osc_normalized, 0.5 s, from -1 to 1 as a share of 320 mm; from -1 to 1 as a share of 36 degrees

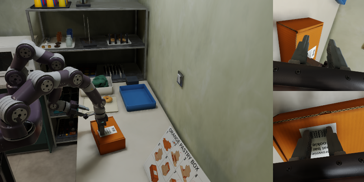R 469 20 896, 0 0 -100, 0 100 0, 34. L 407 173 966, 86 -1 -50, 50 0 86, 40. Base. Camera 220 -1077 1803, 36 80 -48, 92 -40 2

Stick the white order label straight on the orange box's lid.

[0.014, -0.080, 0.171, -0.007, -0.007, -0.008, -0.27, 0.002, 0.001, -0.001, 0.000, 0.000, 0.000, 0.15, 0.000, 0.000, 0.000]
